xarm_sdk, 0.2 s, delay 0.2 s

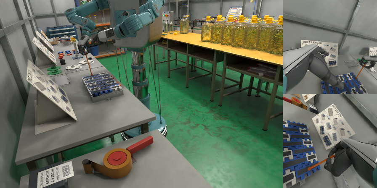R 433 -128 1057, 0 0 -100, 100 8 0, 0, tips 18 36 106, 19 53 108, 7 44 66. L 575 220 1189, -40 -73 -55, -86 50 -3, 72, tips 15 12 123, 15 -106 124, 6 -44 74. Base. Camera 1283 975 1365, -72 -54 -43, -57 82 -8
right.set_servo_cartesian([432.8, -128.3, 1057.3, -180.0, -0.2, 94.4])
right.set_gripper_position(0)
right.move_thumb(18.1, 36.0, 105.7)
right.move_index(19.3, 53.4, 107.7)
right.move_middle(6.7, 43.5, 65.6)
left.set_servo_cartesian([575.3, 219.9, 1189.1, -176.5, -56.8, -123.1])
left.set_gripper_position(636)
left.move_thumb(15.3, 12.1, 122.8)
left.move_index(15.3, -105.7, 123.6)
left.move_middle(6.0, -43.7, 74.3)
base.move(0.0, 0.0, 0.0)

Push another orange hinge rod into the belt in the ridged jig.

right.set_servo_cartesian([432.8, -128.2, 1059.4, -180.0, -0.2, 94.4])
right.set_gripper_position(2)
right.move_thumb(18.3, 39.0, 104.1)
right.move_index(19.5, 50.5, 105.7)
right.move_middle(6.7, 44.5, 63.1)
left.set_gripper_position(634)
left.move_thumb(15.6, 11.9, 122.9)
left.move_index(15.2, -105.7, 123.6)
left.move_middle(6.0, -43.2, 74.6)
base.move(-0.1, 0.0, 0.0)
